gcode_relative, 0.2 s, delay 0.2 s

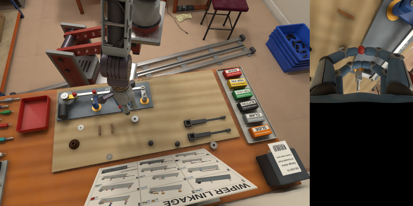R 282 -511 863, 0 -1 -100, -69 73 0, 10, tips 18 -13 130, 18 13 130, -18 5 130, -18 -6 130. Base. Camera 405 -814 1508, 0 46 -89, 99 11 5

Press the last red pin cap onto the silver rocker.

G91 G1 X11.5 Y45.2 Z-1.3 A-0.1 B0.0 C22.2 S0.0
